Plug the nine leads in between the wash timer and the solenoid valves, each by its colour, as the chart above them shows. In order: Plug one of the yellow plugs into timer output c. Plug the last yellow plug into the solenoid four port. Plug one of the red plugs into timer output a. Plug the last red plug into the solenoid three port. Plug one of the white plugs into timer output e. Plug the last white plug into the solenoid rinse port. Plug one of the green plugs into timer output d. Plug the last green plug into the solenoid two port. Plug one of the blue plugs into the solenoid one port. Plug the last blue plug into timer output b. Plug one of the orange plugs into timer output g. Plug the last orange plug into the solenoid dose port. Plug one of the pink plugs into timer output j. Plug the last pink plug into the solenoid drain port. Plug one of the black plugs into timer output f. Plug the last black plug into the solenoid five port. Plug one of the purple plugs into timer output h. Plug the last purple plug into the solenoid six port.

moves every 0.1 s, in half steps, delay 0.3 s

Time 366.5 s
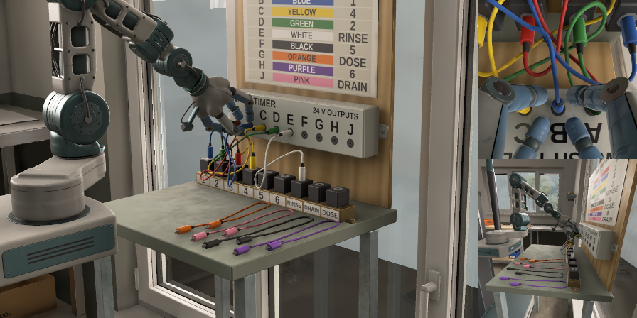C514 R498593731556564552485446583035t500473658i528500657m500526657r474500657e415508663

hold
R500502500t500512500i490500500m500489500r512500500
Ri488500500
Rt500505500i494500500m500495500r505500500
Rt500508496i487500494m500487494r513500494
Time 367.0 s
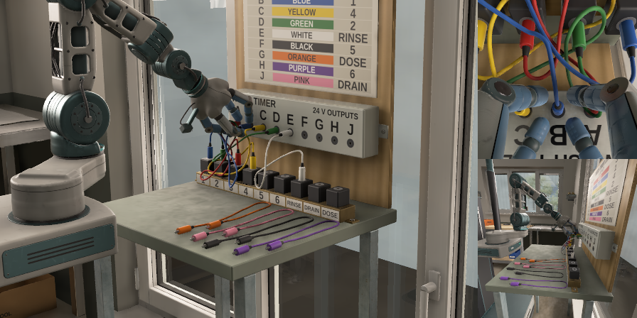C514 R498593731556564552485446583033t500474657i527500657m500526657r474500657e415508663

Rt500502500i497500500m500497500r502500500
Rt500509496i488500494m500488494r513500494
Rt500517490i476500485m500478486r523500485
Rt500520488i472500481m500474482r527500481
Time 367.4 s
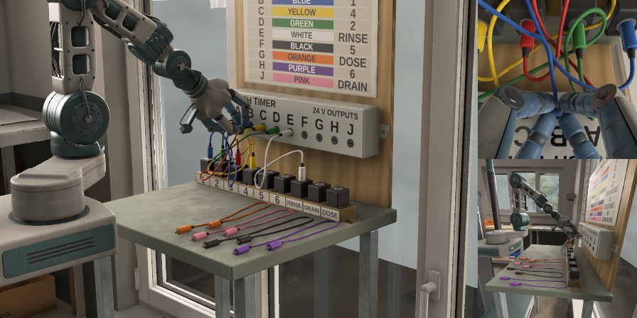C514 R498594731556564552485446583009t500485656i515500656m500513655r487500655e416508663

Rt500513493i480500488m500484490r517500489
Rt500514492i479500487m500485490r517500489
R504504504t500515492i477500486m500483490r519500488
R509504508t500517490i475500484m500481488r521500486
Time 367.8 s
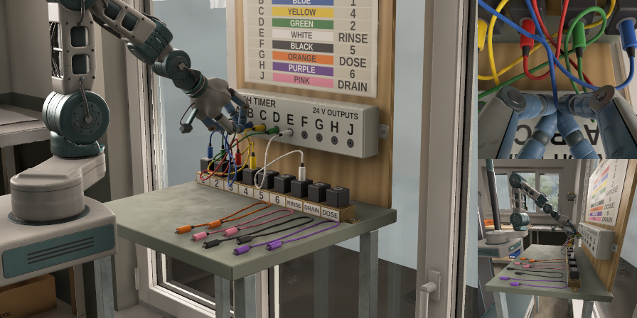C514 R498593731556564552485446583002t500487656i513500656m500508653r492500653e415508663

R515502513
R524504519t500516491i477500485m500482489r520500487
R524504521
R528500523t500515491i478500486m500483490r519500488
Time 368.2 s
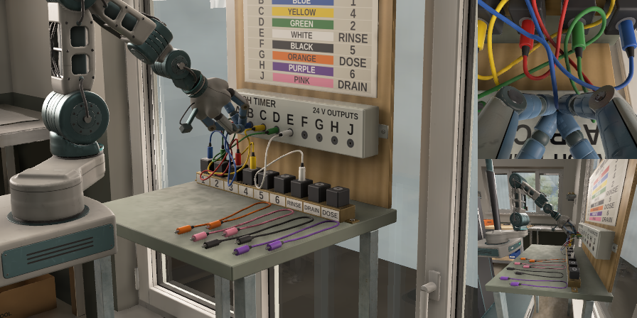C514 R498593731556564552485446583002t500487656i513500656m500508653r491500654e416508663

R530502524
R525502523
R516502515t500517491i474500484m500481488r522500486
R506502505t500518489i472500481m500478485r524500483
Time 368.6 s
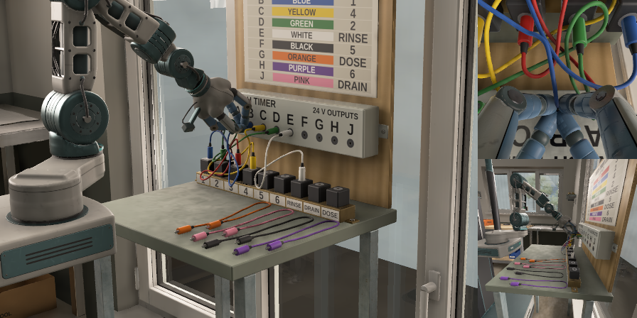C514 R500593733556565552486446583002t500487656i514500656m500509653r491500654e418508665

R503502500t500519489i471500481r525500483e492500503
R503502500r524500483
Rt500518489i472500481
hold
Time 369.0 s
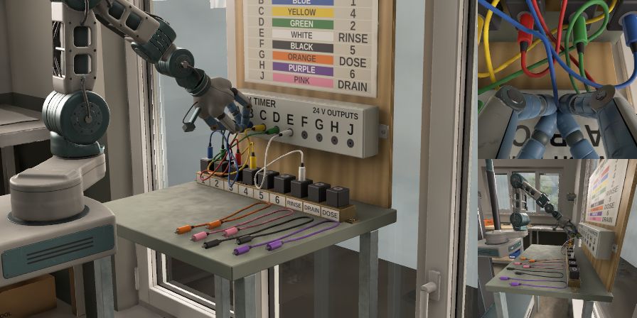C514 R500593733556565552485446583002t500487655i514500656m500509653r491500654e418508664

hold
R501500501t500517490i473500482m500479486r523500484
hold
hold
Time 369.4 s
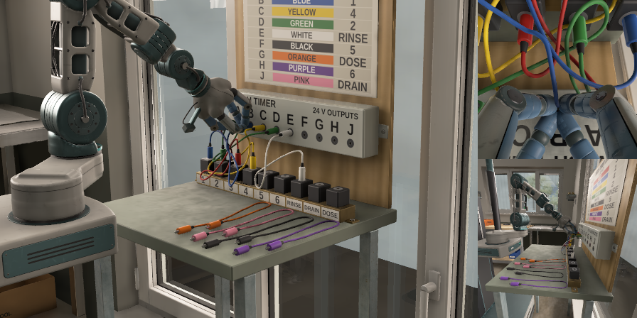C514 R499593733556564552485446583002t500487655i514500656m500509653r491500654e417508665

hold
Rt500516490i474500483m500480487r522500485
Rt500508495i485500491m500491494r511500493
R503502500t500496501i500500499m500506502r495500501
Rt500490502i508500501m500514504r487500503
Rt500490502i509500502m500513504r488500503
Ri509500502
Rt500498500i507500501
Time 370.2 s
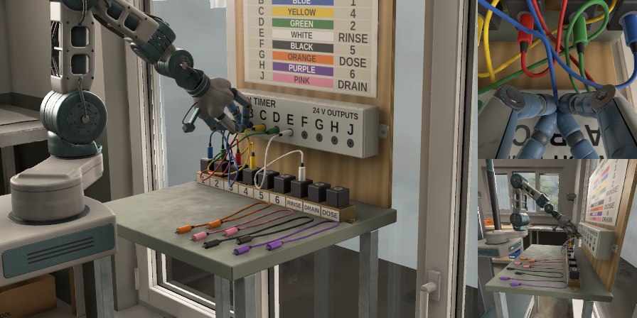C514 R499593733556564552485446583005t500486656i515500656m500510653r489500655e416508665

Ri505500501
R499498499t500501500r499500500
R496496496i502500501
R491492492
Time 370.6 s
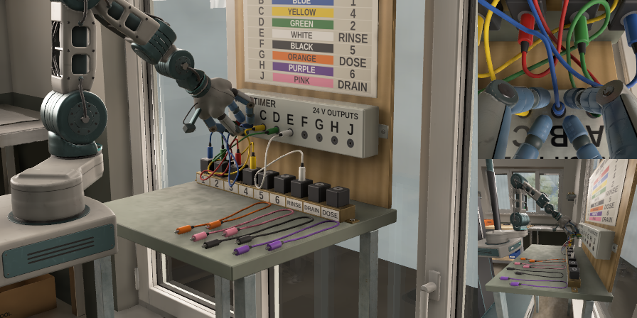C514 R500593733556564552485446583027t500476657i524500657m500523657r478500657e417508665

R485484487i501500501
R479478476502504504500i500500501
R478472462505512515500i498500500
R483472447506524529500i497500499
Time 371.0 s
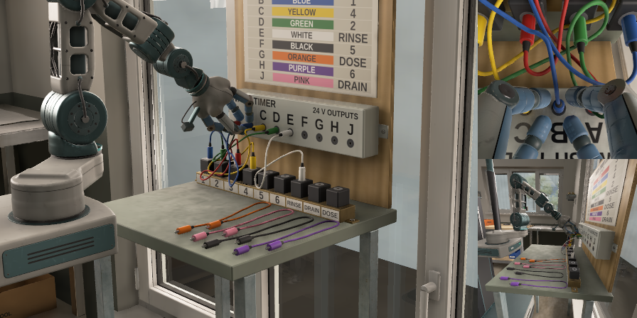C514 R499592731556564552485446583027t500477658i526500658m500523657r477500657e415508664

R491480435508538545500
R498490428509552556500
R503500422507562560500
R504506420506566559500
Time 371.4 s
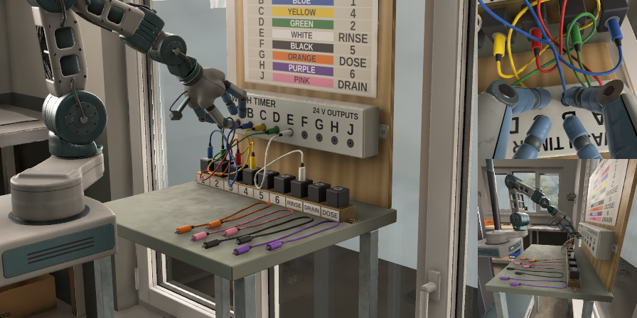C514 R494587722552571548504442582027t500477658i524500658m500523657r477500657e406508659

R503512419502572558500
R501514418497574554500
R498518418493576550500
R496522418490580544500
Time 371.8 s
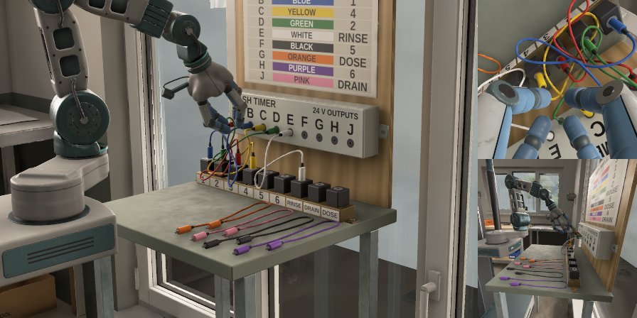C514 R494588706537587532560451564027t500477658i524500658m500523657r477500657e406508658

R494530417485582540500
R493534415481582536500
R491538414476582532500
R488540417472582528500
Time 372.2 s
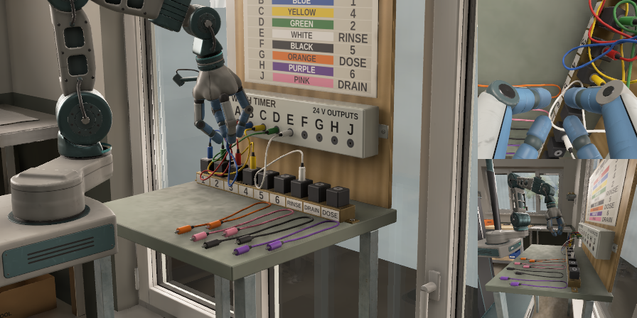C514 R492592688517598512596481520027t500477658i524500658m500523657r477500657e414508660

R489542423467582524500
R489544426463580518500
R489546431458580514500
R488546435454578510500
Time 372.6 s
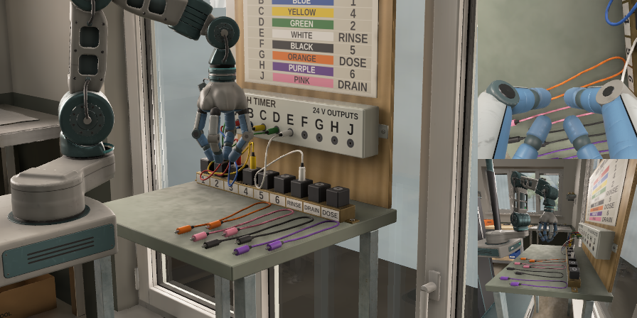C514 R490600670495600491593501464027t500477658i524500658m500523657r477500657e426508662

R490548445451576507500
R492548452446572503500
R492546464446564500500
R494540473453552498500
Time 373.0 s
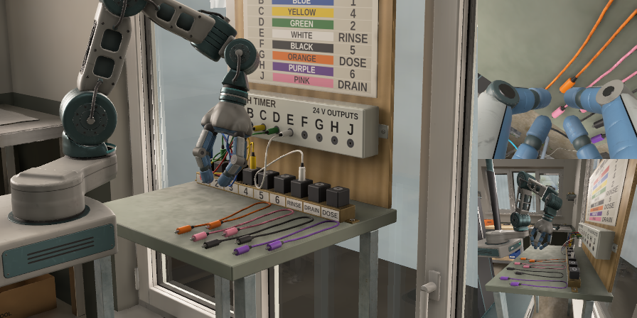C514 R487609656475592471559491420027t500477658i524500658m500523657r477500657e441511666

R496528483466536496500
R498516490479520497500
R498508496
hold
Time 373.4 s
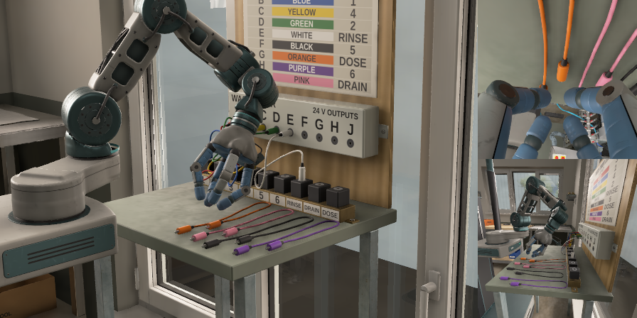C514 R485618648457578455518459411027t500477658i524500658m500523657r477500657e462522674

R500500500500500500500
hold
hold
R500506500497498503500
R500512503492494506500
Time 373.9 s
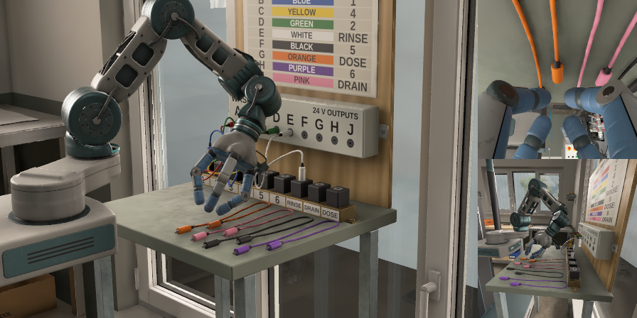C514 R484619647456577453515455412027t500477658i524500658m500523657r477500657e463524675

R503520505488494511500
R505524507486498512500
R504524504489500512500
R503518503492500509500
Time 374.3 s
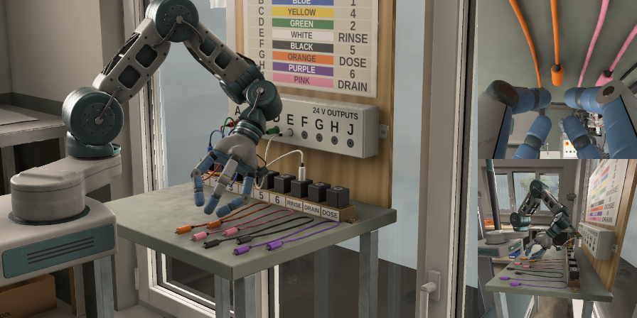C514 R485620648455574449518452414027t500477658i524500658m500523657r477500657e465526676

R501512501493500505500
R503506500
R506504500499500501500
hold
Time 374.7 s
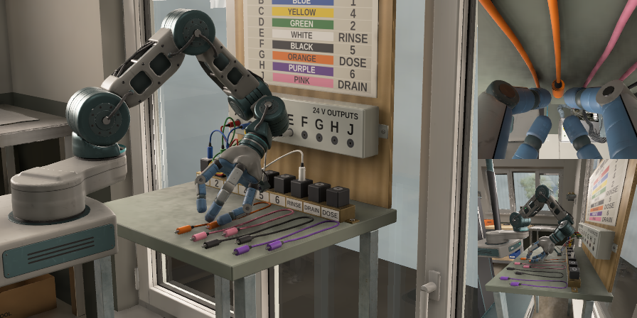C514 R485624648450566444522447418027t500477658i524500658m500523657r477500657e473533681

R506502500
R504502501
R506506503499500501500
R504510504
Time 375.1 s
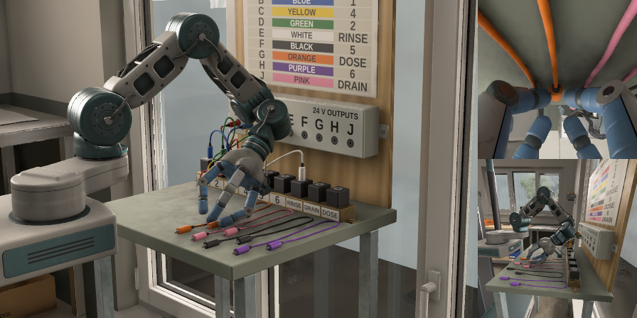C514 R486625648449565443523446419027t500477658i524500658m500523657r477500657e475535681

R504512504
R501512501
hold
Rt500497501
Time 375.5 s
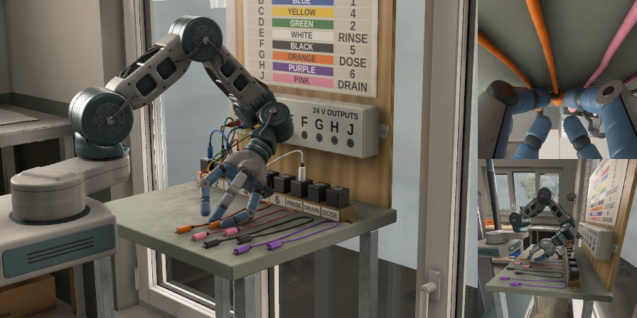C514 R487627649449564442523446419026t500478657i522500657m500523657r477500657e477537682

Ri504500502
Rt500496502
Rt500495502i505500502
Rt500496501i504500501m500495500r505500500
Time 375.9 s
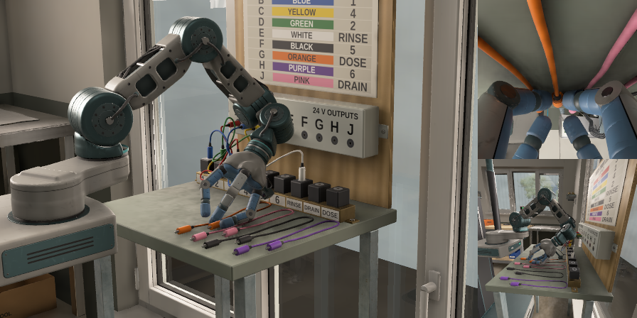C514 R487627649449564443523446419024t500480656i520500656m500523657r477500657e477537682

Rt500497501i503500501
Rm500495500r505500500
Rt500498501i501500501m500498499r502500499
Rt500504498i492500497m500491495r510500495
Rt500510496i484500493m500483491r517500491
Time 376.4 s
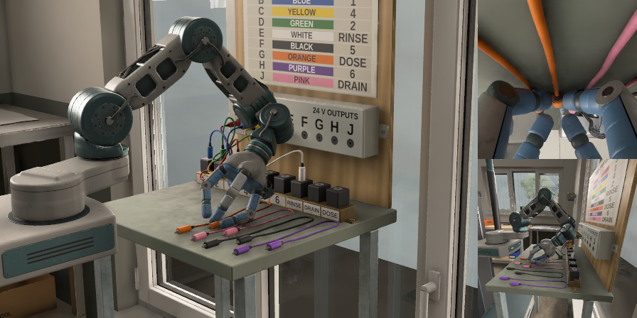C514 R487627649449564443523446419020t500480656i520500656m500519657r481500658e477537682

Rt500512494i481500490m500481489r519500489
Rt500511495m500487492r513500492
R500504500m500488493
hold
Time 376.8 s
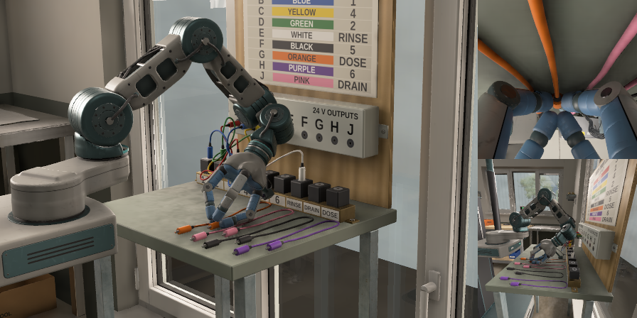C514 R487627649449564443523446419009t500482655i518500655m500510653r490500653e477537682

hold
R500500500
R500496500
R501486499503498500500
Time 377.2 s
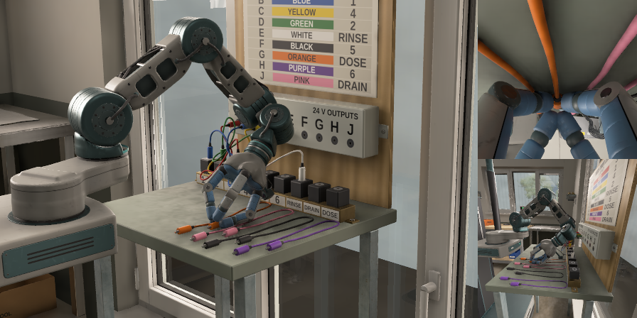C514 R487627649449564443523446419009t500482655i518500655m500510653r491500653e477538682

R501474499507494501500t500506498i489500495m500494497r506500497
R503462500516488503500t500503499i494500498m500499500r501500500
R507454501526480504500m500499500
R514448502536472505500i492500496m500497498r502500498
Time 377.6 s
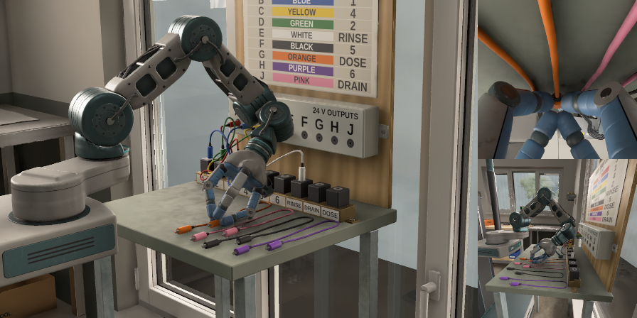C514 R487626649450565443524447419009t500482655i518500655m500510653r491500653e476536682

R520446505541464505500t500506498i489500495m500495497r505500497
R526448510544456505500t500507497i487500494m500493496r508500496
R530450514547450505500t500509496i486500493m500491495r509500495
R535452518547446502500t500510495i484500492m500489494r511500494
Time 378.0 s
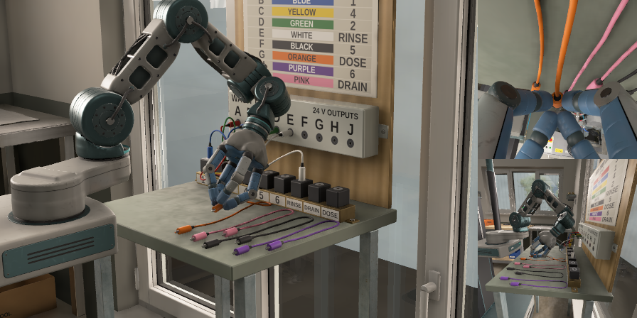C514 R490616650457575450539466415011t500481656i519500656m500511654r489500654e470526677

R536454519544446499500t500511494i482500490m500487492r513500492
R540454525541444496500e450474469
R542456525541442494500e453480471
R543460527538440491500
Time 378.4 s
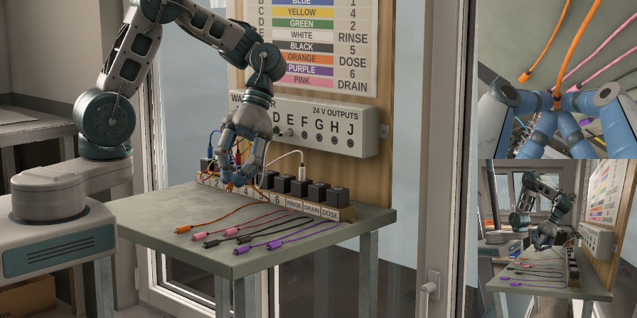C514 R497606653471589464570493429009t500482656i518500656m500510653r490500653e458515668

R543466527533438487500
R543470530530438484500
R543474530530438481500
R541476532527436479500
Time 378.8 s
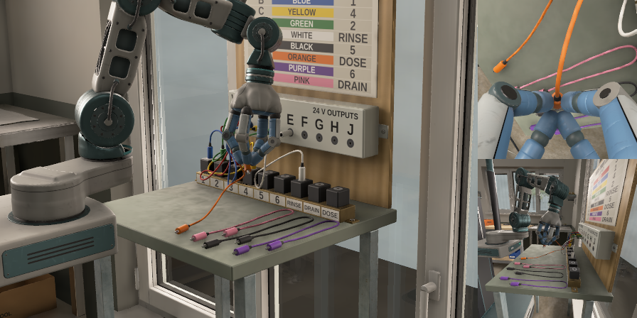C514 R506597660488598481593505464009t500482655i518500656m500510653r491500653e449511661

R540478533524436476500
R539480532520438472500
R539484532518438468500
R536490532517438467500
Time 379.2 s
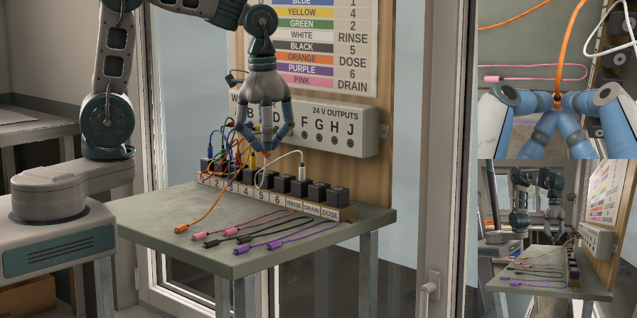C514 R515592667506600500599494510009t500482655i518500656m500510653r491500653e443509656

R533494532514440464500
R533496532511442461500
R530496530506442457500
R528500528503444455500
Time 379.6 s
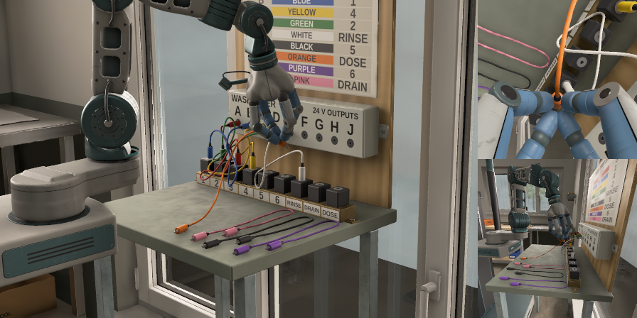C514 R523589674524595519581469550009t500482655i518500656m500510653r491500653e439508653

R524504527502446453500
R520510526499450450500
R518514522496454451500
R517514520496462456500
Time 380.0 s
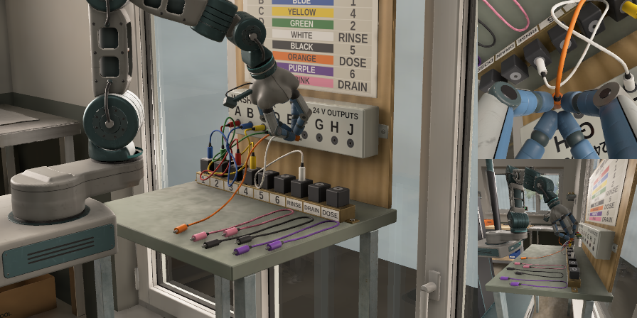C514 R530588681541584536540448575009t500482655i518500656m500510653r491500653e437508650

R517514520495470463500
R517512518496480475500
R514508515498488485500
R510506509t500508496i486500492m500491495r509500495
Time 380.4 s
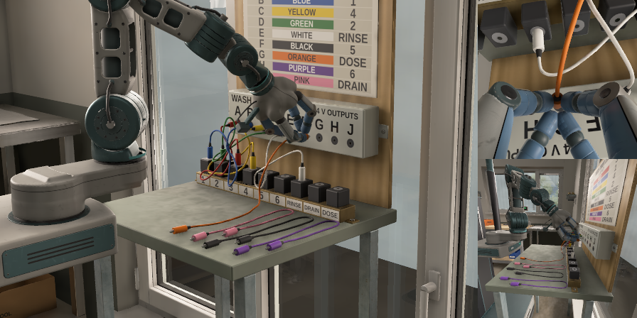C514 R534589686553569549497444583009t500482655i518500656m500510653r491500653e439508648

R507504507t500504498i492500496m500497498r503500498
Rt500503499i494500497m500499499r501500499
Rm500499499r501500499
Rm500498499
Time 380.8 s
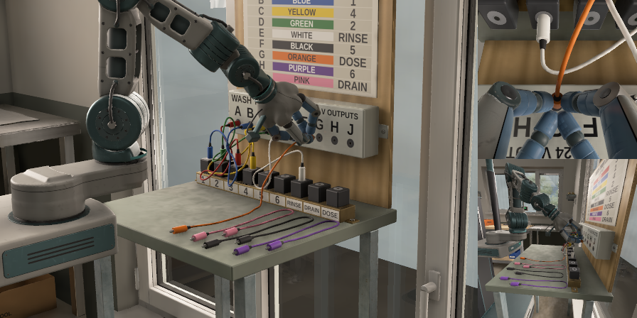C514 R537591689556564552485446583010t500481656i518500656m500510653r490500653e444508647

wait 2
R501500501t500505498i492500496m500496498r504500498
R506502503
R509502505
R509502505
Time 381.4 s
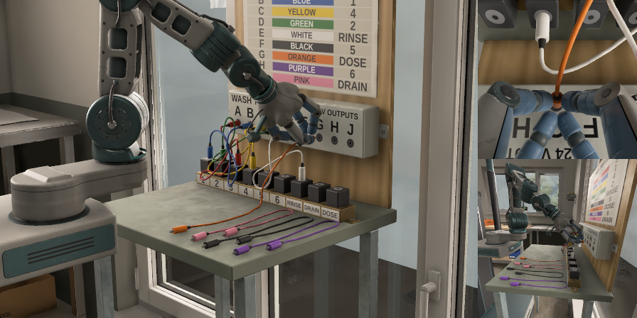C514 R537591690556565552485446583012t500481656i518500656m500511654r489500654e444508648

R506500505
R504500504
R503500503
R503500503
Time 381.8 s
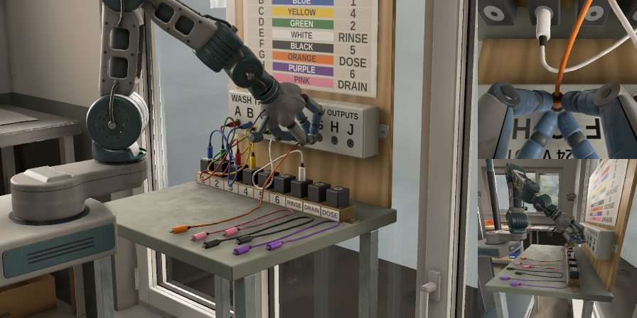C514 R538591690556565552485446583011t500481656i518500656m500511654r489500654e446508648

R503500503
R503500503
hold
R503498503
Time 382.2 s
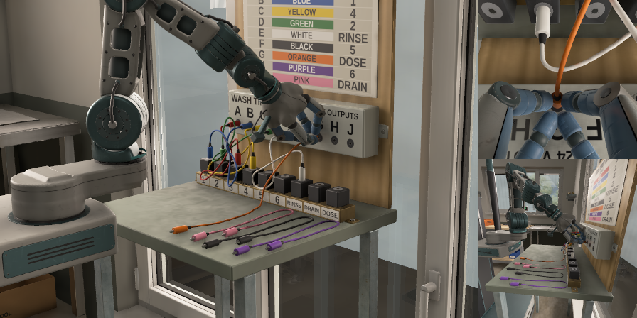C514 R539591691556565552485446583011t500481656i518500656m500511654r489500654e447508648

hold
R501500501t500506497i490500495m500495497r505500497
Rt500508496i488500494m500492496r508500496
Rt500509495i485500492m500490494r510500494
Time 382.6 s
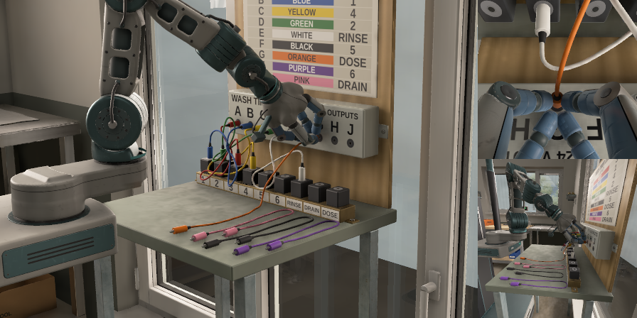C514 R540591692556565552485446583011t500481656i518500656m500511654r489500654e447508648

Rt500511495i483500491m500488493r512500493
Rt500508496i486500493m500491495r509500495
R501500501t500505498i491500496m500496498r504500498
Rt500504499i492500497m500497499r502500499
